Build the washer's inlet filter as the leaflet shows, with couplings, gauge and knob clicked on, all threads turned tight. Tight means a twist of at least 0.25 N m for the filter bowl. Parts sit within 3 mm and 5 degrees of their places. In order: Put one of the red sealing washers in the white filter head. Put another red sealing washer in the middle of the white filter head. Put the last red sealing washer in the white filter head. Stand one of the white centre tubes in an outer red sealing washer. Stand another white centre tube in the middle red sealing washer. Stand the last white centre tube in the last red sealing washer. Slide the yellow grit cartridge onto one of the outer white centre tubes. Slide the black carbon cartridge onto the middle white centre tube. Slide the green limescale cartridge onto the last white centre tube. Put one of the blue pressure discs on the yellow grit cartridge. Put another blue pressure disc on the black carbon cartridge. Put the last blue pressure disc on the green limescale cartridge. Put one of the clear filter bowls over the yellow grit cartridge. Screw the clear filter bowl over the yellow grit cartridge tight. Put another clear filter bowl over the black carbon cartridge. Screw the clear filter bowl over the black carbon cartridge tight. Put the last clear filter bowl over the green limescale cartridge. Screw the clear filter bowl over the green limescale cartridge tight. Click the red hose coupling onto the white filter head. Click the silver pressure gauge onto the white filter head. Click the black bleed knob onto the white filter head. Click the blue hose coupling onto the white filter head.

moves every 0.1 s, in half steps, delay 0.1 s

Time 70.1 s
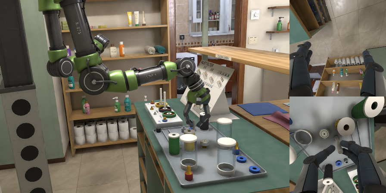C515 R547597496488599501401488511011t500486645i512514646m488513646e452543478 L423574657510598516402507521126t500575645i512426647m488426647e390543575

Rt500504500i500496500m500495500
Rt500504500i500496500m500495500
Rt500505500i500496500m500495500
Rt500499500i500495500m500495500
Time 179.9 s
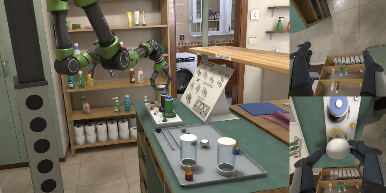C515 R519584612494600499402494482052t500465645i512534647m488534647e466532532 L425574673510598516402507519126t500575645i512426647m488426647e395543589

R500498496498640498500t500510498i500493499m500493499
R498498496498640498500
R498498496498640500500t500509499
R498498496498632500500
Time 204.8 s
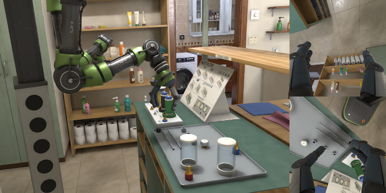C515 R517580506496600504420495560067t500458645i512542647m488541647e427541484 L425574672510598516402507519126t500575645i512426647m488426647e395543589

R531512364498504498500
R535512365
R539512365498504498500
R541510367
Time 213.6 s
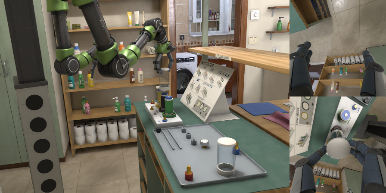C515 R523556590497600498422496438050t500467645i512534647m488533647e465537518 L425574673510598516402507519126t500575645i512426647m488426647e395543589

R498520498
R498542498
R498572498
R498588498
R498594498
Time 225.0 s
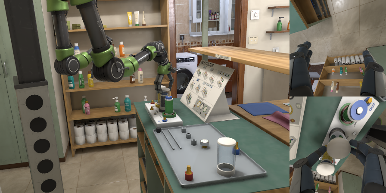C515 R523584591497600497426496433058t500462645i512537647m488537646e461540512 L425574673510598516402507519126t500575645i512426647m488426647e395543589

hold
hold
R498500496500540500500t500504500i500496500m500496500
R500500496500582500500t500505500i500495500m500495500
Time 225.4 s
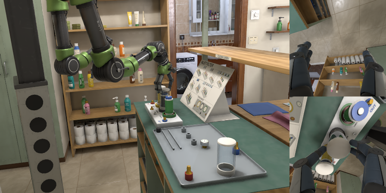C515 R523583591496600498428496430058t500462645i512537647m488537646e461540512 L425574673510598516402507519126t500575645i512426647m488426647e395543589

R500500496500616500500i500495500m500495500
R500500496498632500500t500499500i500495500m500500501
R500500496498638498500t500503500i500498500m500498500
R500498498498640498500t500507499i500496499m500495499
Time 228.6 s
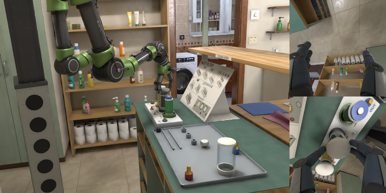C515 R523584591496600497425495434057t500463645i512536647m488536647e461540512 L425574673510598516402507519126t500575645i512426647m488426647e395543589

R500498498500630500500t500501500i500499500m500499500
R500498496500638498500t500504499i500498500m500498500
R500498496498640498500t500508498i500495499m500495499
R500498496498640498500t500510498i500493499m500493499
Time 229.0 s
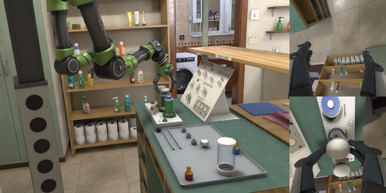C515 R523584590494600500401494489053t500464646i512534647m488534647e462538517 L425574673510598516402507519126t500575645i512426647m488426647e395543589

R500498496498632498500
R500498496498596498500i500492499m500492499
hold
hold
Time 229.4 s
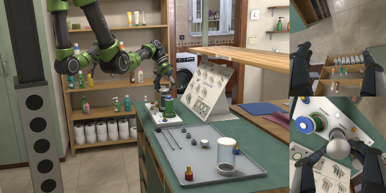C515 R523584590497600504426495567051t500466645i512534647m488534647e467534526 L425574673510598516402507519126t500575645i512426647m488426647e395543589

hold
hold
hold
R500498498500512500500t500504499i500496499m500496499
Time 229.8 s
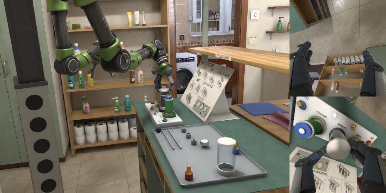C515 R523584590498600503432496573051t500466645i512534647m488534647e467533527 L425574673510598516402507519126t500575645i512426647m488426647e395543589

R500498498500514500500t500499500i500499500m500499500
R502498498500474502500t500498500i500502500m500502500
R502498500500422502500t500497500i500503500m500503500
R500498500500384500500
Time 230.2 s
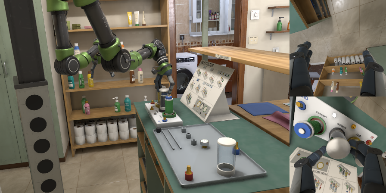C515 R523584590498600503433496574053t500465645i512535647m488535647e468533528 L425574673510598516402507519126t500575645i512426647m488426647e395543589

R498498498500366500500
R498498498500362498500
R498498498502360498500t500499500
R498498500502364498500
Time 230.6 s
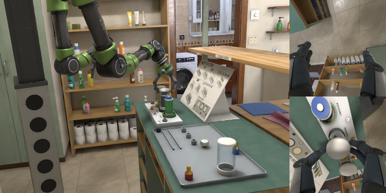C515 R523584590495600499400495502057t500463645i512537647m488537647e463537520 L425574673510598516402507519126t500575645i512426647m488426647e395543589

R500498500504370498500
R500498500504400498500
R500498500504434498500
hold
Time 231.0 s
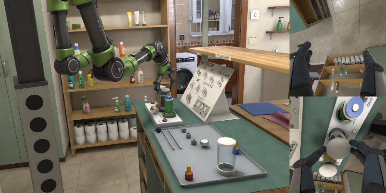C515 R523584591496600497419495441058t500462645i512537647m488537647e461540513 L425574673510598516402507519126t500575645i512426647m488426647e395543589

hold
R500498496500496500500
hold
hold
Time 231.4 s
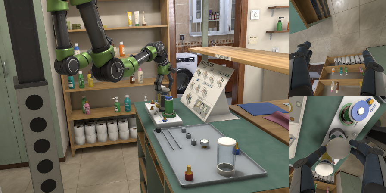C515 R523584591497600497428496430058t500462645i512537647m488537647e461540511 L425574673510598516402507519126t500575645i512426647m488426647e395543589

hold
R498500498500542500500t500505500i500495500m500495500
R498500498500582500500
R498500498500616500500t500505500i500495500m500495500
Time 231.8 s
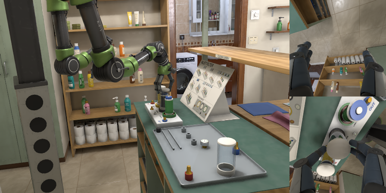C515 R523584590496600497425495434057t500463645i512537647m488537647e461540512 L425574673510598516402507519126t500575645i512426647m488426647e395543589

R500498498500630500500t500501500i500499500m500499500
R500498496500638498500t500504499i500497499m500497499
R500498496498640498500t500508499i500495499m500495499
R500498496498640498500t500510499i500493499m500493499
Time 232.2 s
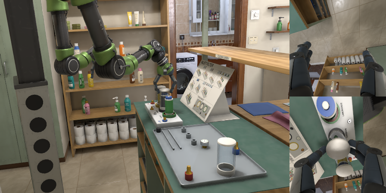C515 R523584590495600501401494509052t500465645i512534647m488534647e462538517 L425574673510598516402507519126t500575645i512426647m488426647e395543589

R500498496498632498500t500509499
R500498496498596498500i500492499m500493499
hold
hold
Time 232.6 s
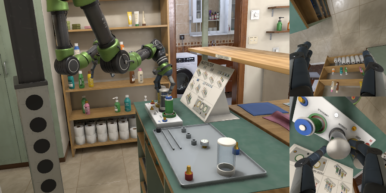C515 R523584590498600504429496570051t500466645i512534647m488534647e467534526 L425574673510598516402507519126t500575645i512426647m488426647e395543589

hold
hold
hold
R500498498500512502500t500504499i500496499m500496499
R500498498500514500500t500499500i500499500m500499500
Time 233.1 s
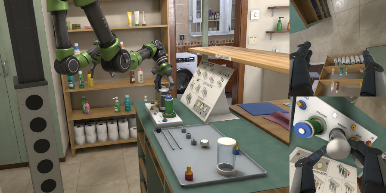C515 R523584590498600503432496573051t500466645i512534647m488534647e467533527 L425574673510598516402507519126t500575645i512426647m488426647e395543589

R500498498500476500500t500498500i500502500m500502500
R500498500500424500500t500497500i500503500m500503500
R500498500500382502500
R500498498500366500500i500501500m500501500
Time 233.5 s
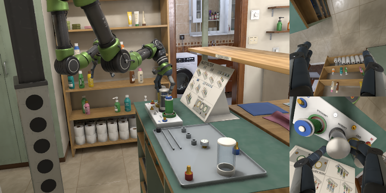C515 R523584590497600503429496570054t500464645i512536647m488535647e467534526 L425574673510598516402507519126t500575645i512426647m488426647e395543589

R498498498502362500500t500499500
R498498498502362498500
R498498500502364498500
R500498500502370498500
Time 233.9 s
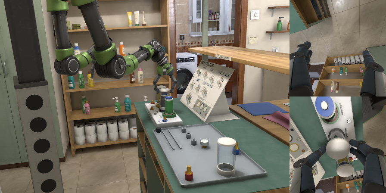C515 R523584590494600500400494502057t500463645i512537647m488537646e462538517 L425574673510598516402507519126t500575645i512426647m488426647e395543589

R500498500504400498500
R502498500504434498500
R500498498
R498498498502486500500
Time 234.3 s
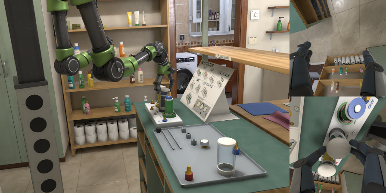C515 R523584591496600497424495435058t500462645i512537647m488537646e461540512 L425574673510598516402507519126t500575645i512426647m488426647e395543589

hold
hold
hold
R500500496500542500500t500504500i500496500m500496500
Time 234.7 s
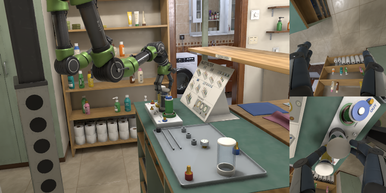C515 R523584591496600497429496430058t500462645i512537647m488537646e461540511 L425574673510598516402507519126t500575645i512426647m488426647e395543589

R500500496500584500500t500505500i500495500m500495500
R500500496500618500500t500505500i500495500m500495500
R500498496498630498500t500501500i500499500m500499500
R500498496498636498500t500504500i500498500m500498500
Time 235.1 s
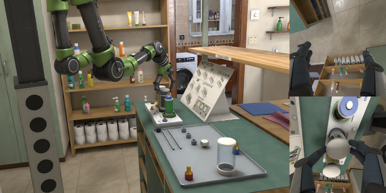C515 R523584590495600499408495461053t500464645i512535647m488534647e461539514 L425574673510598516402507519126t500575645i512426647m488426647e395543589

R500498496498640498500t500508499i500495499m500495499
R500498496500640498500t500510498i500493499m500493499
R500498496498632498500
R500498496498594498500t500510498i500493499m500492499
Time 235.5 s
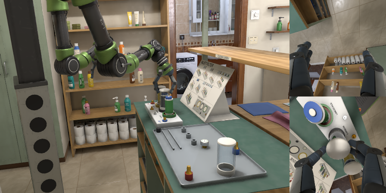C515 R523584590495600502408495539052t500465645i512534647m488534647e464536522 L425574673510598516402507519126t500575645i512426647m488426647e395543589

Ri500492499
R500498498500518500500t500509499
hold
hold
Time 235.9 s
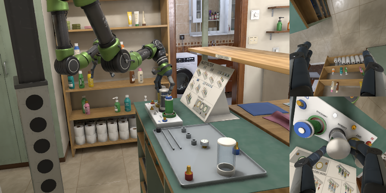C515 R523585590498600503431496573051t500466645i512534647m488534647e467533527 L425574673510598516402507519126t500575645i512426647m488426647e395543589

hold
R500498498500512500500t500504499i500496499m500496499
R500498496500514500500t500499500i500499500m500499500
R500498498500476500500t500498500i500501500m500502500
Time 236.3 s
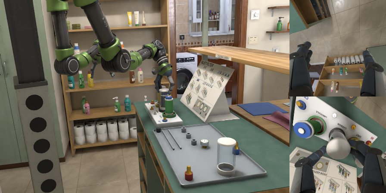C515 R523584590497600504433496574052t500466645i512534647m488534647e468533527 L425574673510598516402507519126t500575645i512426647m488426647e395543589

R500498498500424500500t500497500i500503500m500503500
R500498498500384500500t500498500
R498498498500366500500m500501500
R498498498502362498500t500499500i500500499
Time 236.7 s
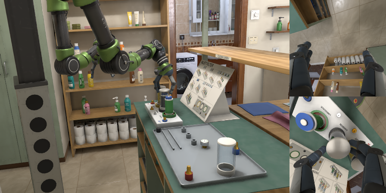C515 R523584590496600502413495550057t500463645i512537647m488537647e465535524 L425574673510598516402507519126t500575645i512426647m488426647e395543589

R498498500502362498500i500499500
R500498500502364498500
R500498500502372498500
R500498500504400498500
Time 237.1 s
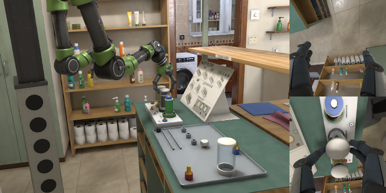C515 R523584590494600499402494481058t500462645i512537646m488537647e461539515 L425574672510598516402507519126t500575645i512426647m488426647e395543589

R500498500504434498500
hold
hold
R498498498500496500500
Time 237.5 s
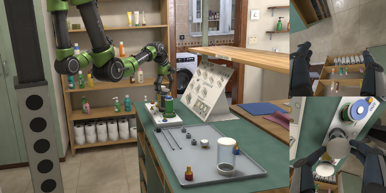C515 R523584591496600497427495432058t500462645i512537647m488537647e461540512 L425574673510598516402507519126t500575645i512426647m488426647e395543589

hold
hold
hold
R500500496500540500500t500505500i500495500m500495500
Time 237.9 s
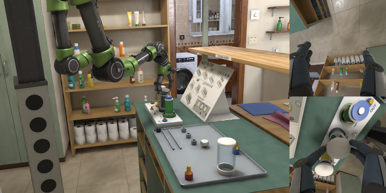C515 R523584591497600497428495430058t500462645i512537647m488537647e461540512 L425574673510598516402507519126t500575645i512426647m488426647e395543589

R500500496500582500500
R500500496500618500500t500505500i500495500m500495500
R500498496500632498500t500501500i500499500m500499500
R500498496500638498500t500505499i500497499m500497499
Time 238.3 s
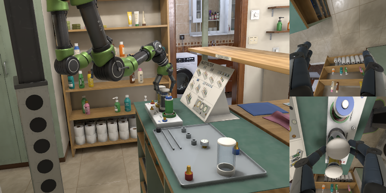C515 R523585590494600499405494470053t500464646i512534647m488534647e461539514 L425574672510598516402507519126t500575645i512426647m488426647e395543589

R500498496498640498500t500509498i500495499m500494499
R500498496498640498500t500510498i500494499m500493499
R500498496498632498500i500493499m500492499
R500498496498594498500
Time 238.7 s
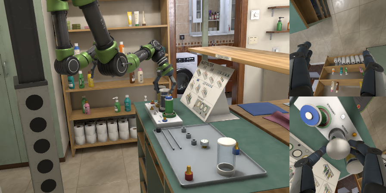C515 R523585590496600503413495548051t500466645i512534647m488534646e464536522 L425574673510598516402507519126t500575645i512426647m488426647e395543589

hold
R500498498498518500500
hold
hold
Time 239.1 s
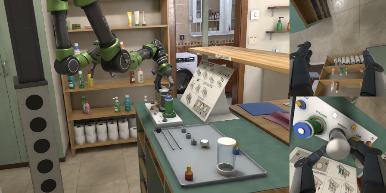C515 R523585590498600503431496573051t500466645i512534647m488534646e467533527 L425574673510598516402507519126t500575645i512426647m488426647e395543589

hold
R500498498500512500500t500504500i500496500m500496500
R500498498500514500500t500499500i500499500m500499500
R502498498500476500500t500499500i500502500m500502500
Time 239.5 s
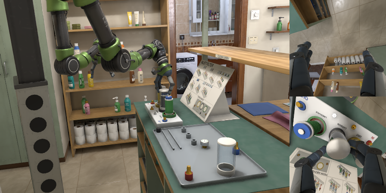C515 R523585590498600503434496575052t500465645i512534647m488535647e468533528 L425574673510598516402507519126t500575645i512426647m488426647e395543589

R502498498502424500500t500498500i500503500m500503500
R500498498500382500500i500502500m500502500
R498498498500366500500m500501500
R498498498500362500500t500499500
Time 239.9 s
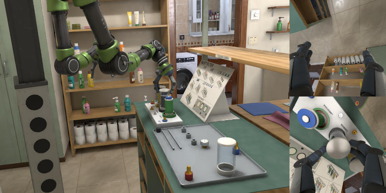C515 R523585590496600502409495541056t500463645i512537647m488537647e465535524 L426574673510598516402507519126t500575645i512426647m488426647e395543589

R498498498502362498500t500499500
R500498500502362498500
R500498500504370498500
R500498500504400498500
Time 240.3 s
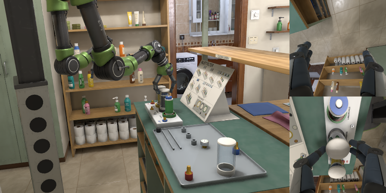C515 R523585590495600498404494472057t500463645i512537647m488537647e461539515 L425574672510598516402507519126t500575645i512426647m488426647e395543589

R500498500504436498500
R498498498502468498500
R498498498
hold
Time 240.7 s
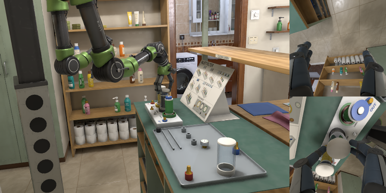C515 R523584591497600497427496432057t500463645i512537647m488537647e461540512 L425574673510598516402507519126t500575645i512426647m488426647e395543589

hold
hold
R500500496500540502500t500505500i500495500m500495500
R500500496500582502500
R500500496500616500500t500505500i500495500m500495500
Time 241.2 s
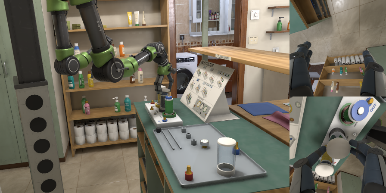C515 R523585590496600497425496434056t500463645i512536647m488536647e461540512 L425574673510598516402507519126t500575645i512426647m488426647e395543589

R500498498500630498500t500501500i500499500m500499500
R500498498498638498500t500504499i500497499m500497499
R500498498498640498500t500508499i500495499m500494499
R500498496498640498500t500510498i500493499m500493499
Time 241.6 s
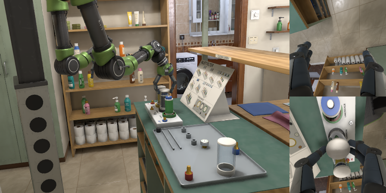C515 R523585590495600501400495499053t500465646i512534647m488535647e462538517 L425574673510598516402507519126t500575645i512426647m488426647e395543589

R500498496498632498500
R500498496498594498500i500492499m500492499
R500498498498552500500
hold
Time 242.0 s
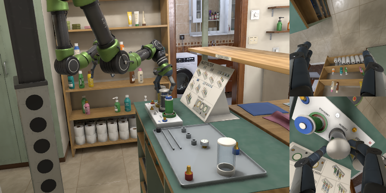C515 R523585590497600503422495563051t500466645i512534647m488534647e467534526 L425574673510598516402507519126t500575645i512426647m488426647e395543589

hold
hold
hold
R500498498500510500500t500504499i500496499m500496499
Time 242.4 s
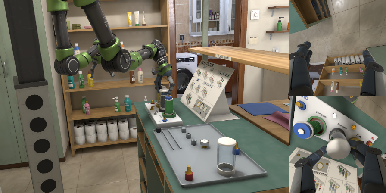C515 R523585590497600503432496574051t500466645i512534647m488534647e468533528 L425574673510598516402507519126t500575645i512426647m488426647e395543589

R500498498500512500500t500499500i500499500m500499500
R500498498502474500500t500498500i500502500m500502500
R502498500502422500500t500497500i500503500m500503500
R500498498502382500500
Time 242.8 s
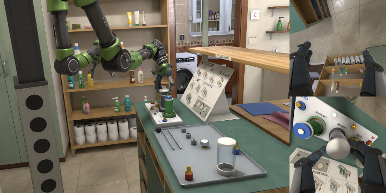C515 R523585590497600503429496570054t500464645i512535647m488535647e468533528 L425574673510598516402507519126t500575645i512426647m488426647e395543589

R498498498500366500500
R498498498500362500500
R498498500502362498500
R500498500502364498500
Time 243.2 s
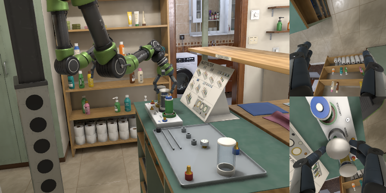C515 R523585590494600499400494502057t500463645i512537647m488537646e463537519 L425574672510598516402507519126t500575645i512426647m488426647e395543589

R500498500504372498500
R500498500504400498500
R500498500504434498500
R498498498502466498500
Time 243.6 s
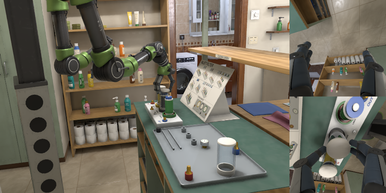C515 R523585591496600497422495438058t500463645i512537647m488537646e461540512 L425574673510598516402507519126t500575645i512426647m488426647e395543589

hold
Rt500499500
hold
R500500498
hold
R500500498500522500500t500505500i500495500m500495500
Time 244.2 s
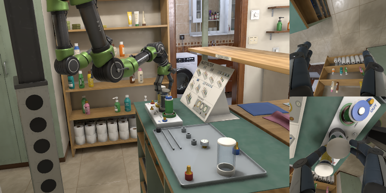C515 R523585591497600497429496430058t500462645i512537647m488537646e461540511 L425574673510598516402507519126t500575645i512426647m488426647e395543589

R498498496500562500500
R498498496500600500500i500495500m500495500
R500498498500624500500t500501500i500499500m500499500
R500500498500634500500t500504500i500498500m500498500
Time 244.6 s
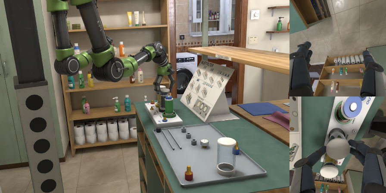C515 R523585590495600498412495453053t500465645i512534647m488534647e461540513 L425574672510598516402507519126t500575645i512426647m488426647e395543589

R500498498500638498500t500508499i500495499m500496499
R500498496498640498500t500510499i500493499m500494499
R500498496498640498500
R500498496498616500500t500509498i500492499m500493499
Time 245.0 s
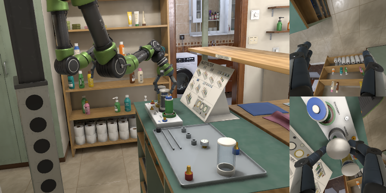C515 R523585590495600502402495520051t500466645i512534647m488534647e464537521 L425574673510598516402507519126t500575645i512426647m488426647e395543589

R500498496498572500500
hold
hold
hold
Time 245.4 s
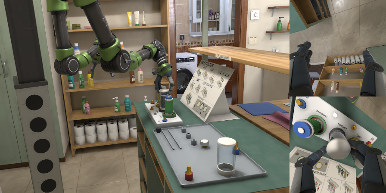C515 R523585590498600504431496572050t500467645i512534647m488534646e467533527 L425574673510598516402507519126t500575645i512426647m488426647e395543589

hold
R500498498500512500500t500506499i500494499m500494499
R500498498500514500500t500502500i500498500m500498500
R500498498500474500500t500499500i500501500m500501500
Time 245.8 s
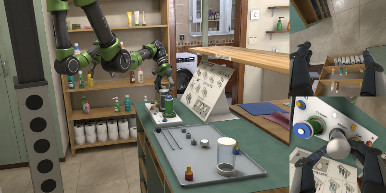C515 R523585590498600504433496574051t500467645i512534647m488534646e467533527 L425574673510598516402507519126t500575645i512426647m488426647e395543589

R500498500500422502500t500498500i500502500m500502500
R500498500500382502500t500497500i500503500m500503500
R500498500500366500500i500502500
R498498498502362498500m500501500
